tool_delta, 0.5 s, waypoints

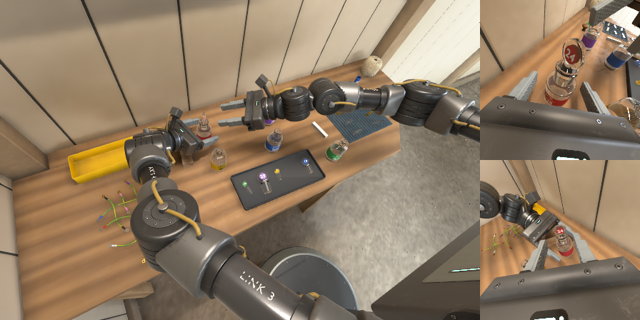R 15 536 456, -91 41 7, 8 0 100, 51. L -42 630 465, 63 44 64, 71 0 -71, 84. Camera 1525, 10 86 49, 99 -12 0

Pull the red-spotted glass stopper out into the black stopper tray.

R500500532 L500500500500500500429
